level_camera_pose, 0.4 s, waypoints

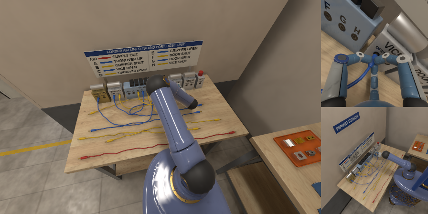R 105 649 686, -32 35 88, 92 -10 38, 8, tips 0 -14 132, 7 4 131, -12 6 132. Base. Head -12 52. Camera 710, 0 79 62, 100 0 0
R526662422468535588592490538008t500500500i500500500m500500500 B500500500 E500500

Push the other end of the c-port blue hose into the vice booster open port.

R526662424466539586591491540001t499515487i497498498m518483479
